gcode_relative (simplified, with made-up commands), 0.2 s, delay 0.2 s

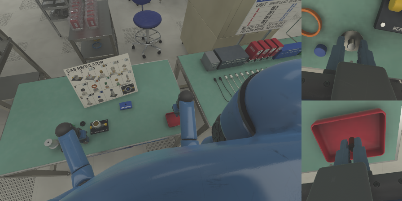R 342 -329 71, 0 0 -100, -17 -99 0, 11. L 429 295 25, 0 0 -100, -17 -98 0, 26. Base. Camera 91 -25 882, 45 -19 -87, -39 -92 0

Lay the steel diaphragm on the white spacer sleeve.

T1 G91 G1 X0.0 Y0.0 Z0.0 A0.0 B0.0 C0.0 S0.0
T2 G91 G1 X0.2 Y0.0 Z0.4 A0.0 B0.0 C0.0 S0.0
